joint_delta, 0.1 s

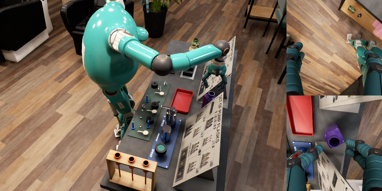R joints 71 88 -56 86 -83 92 -144, 460 -478 1025, 3 -1 -100, 94 -35 3, 47, tips 0 -33 145, 12 32 146, -12 32 147. L joints 112 121 -92 126 -69 95 -62, 267 429 1086, -1 -1 -100, 0 -100 1, 126, tips 0 75 145, 12 -74 147, -12 -74 147. Torso joints 484. Base. Camera -79 -1364 1866, 13 72 -69, 98 -18 0

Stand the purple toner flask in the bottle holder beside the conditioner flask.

R494501497496494494498501t500500500i500500500m500500500
